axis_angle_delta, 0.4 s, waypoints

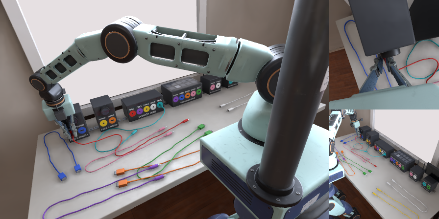R 588 480 842, 26 0 -97, -1 -100 0, 10. Base. Camera -208 390 1303, 79 -36 -50, -46 -88 -10

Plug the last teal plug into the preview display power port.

position: -0.1 0.0 0.0; rotation: -0.44 0.84 -0.30 0.3; gripper: 2.5
base: -0.1 0.0 0.0
